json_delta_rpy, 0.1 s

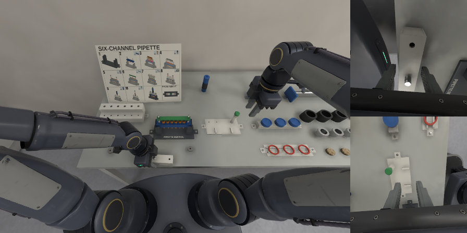R 340 -332 977, 0 0 -100, -100 9 0, 30. L 241 64 809, -4 -25 -97, 99 -14 0, 50. Base. Head -6 55. Camera 43 -8 1407, 57 -6 -82, -10 -100 0

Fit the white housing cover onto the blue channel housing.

{"left": {"grip": 0.22}}
